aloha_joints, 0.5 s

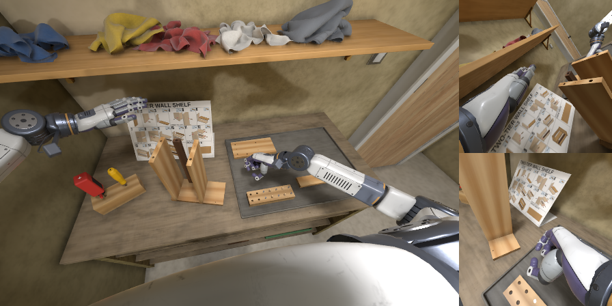R joints 7 56 -31 113 68 -40 15, 446 -187 140, -12 46 -88, 93 35 5, 8, tips 18 30 106, 18 63 107, 6 43 74, -10 40 66, -21 39 60. L joints 55 59 -54 91 129 -47 -62, 594 205 348, 22 -49 -84, -34 77 -54, 29, tips 56 -104 74, 27 -144 97, 4 -153 102, -18 -145 97, -40 -123 85. Torso joints 872. Base. Head -14 52. Camera 123 -18 736, 60 -15 -79, -24 -97 0
[0.964, 1.028, -0.946, 1.584, 2.252, -0.821, -1.084, 0.31, 0.056, -0.104, 0.074, 0.027, -0.144, 0.097, 0.004, -0.153, 0.102, -0.018, -0.145, 0.097, -0.040, -0.123, 0.085, 0.128, 0.978, -0.548, 1.968, 1.189, -0.694, 0.270, 0.08, 0.018, 0.030, 0.106, 0.018, 0.063, 0.107, 0.006, 0.043, 0.074, -0.010, 0.040, 0.066, -0.021, 0.039, 0.060, 0.872, 0.000, 0.000, 0.000, -0.243, 0.908]

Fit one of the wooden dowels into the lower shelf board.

[0.964, 1.028, -0.946, 1.583, 2.252, -0.821, -1.085, 0.31, 0.056, -0.104, 0.074, 0.027, -0.143, 0.097, 0.004, -0.153, 0.102, -0.017, -0.144, 0.098, -0.040, -0.123, 0.085, 0.007, 1.133, -0.590, 1.997, 1.104, -0.585, -0.007, 0.09, 0.017, 0.030, 0.106, 0.017, 0.064, 0.107, 0.006, 0.043, 0.075, -0.010, 0.040, 0.066, -0.021, 0.039, 0.060, 0.872, 0.000, 0.000, 0.000, -0.241, 0.908]
